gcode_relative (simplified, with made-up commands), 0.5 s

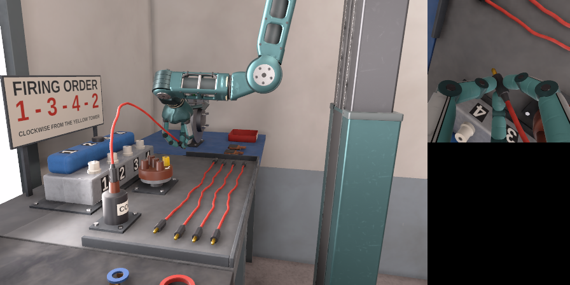R 392 -126 907, 3 -34 -94, 3 94 -34, 12, tips 0 -12 150, 14 8 151, -13 8 151. Base. Camera 98 814 1130, 19 -96 -22, -98 -19 2

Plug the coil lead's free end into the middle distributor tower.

G91 G1 X10.3 Y46.4 Z37.4 A18.8 B-3.2 C-0.2 S0.0
M100 (index) -1.0 0.0 -0.1
M100 (middle) -0.1 0.0 -0.9
